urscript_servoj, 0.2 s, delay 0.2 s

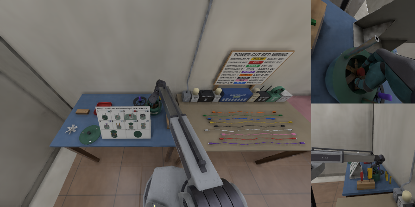R joints -26 81 299 28 -97 -137, 661 391 86, 16 12 -98, -93 34 -11, 20, tips 16 20 122, 15 75 123, 6 35 85, -9 31 78, -18 31 69. Torso joints 717. Base. Camera 29 192 893, 62 17 -77, 27 -96 0
servoj([-0.4616, 1.4163, 0.299, 0.4875, -1.6951, -2.3978])
rq_move(201)
set_thumb([0.016, 0.020, 0.122])
set_index([0.015, 0.075, 0.123])
set_middle([0.006, 0.035, 0.085])
set_ring([-0.009, 0.031, 0.078])
set_little([-0.018, 0.031, 0.069])
set_torso([0.717])
set_base([0.000, 0.000, 0.0000])

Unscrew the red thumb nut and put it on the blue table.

servoj([-0.4495, 1.3998, 0.224, 0.5573, -1.2461, -1.6983])
set_thumb([0.016, 0.021, 0.122])
set_index([0.015, 0.074, 0.123])
set_middle([0.006, 0.036, 0.087])
set_ring([-0.009, 0.031, 0.077])
set_little([-0.018, 0.032, 0.070])
set_base([0.000, 0.000, 0.0001])
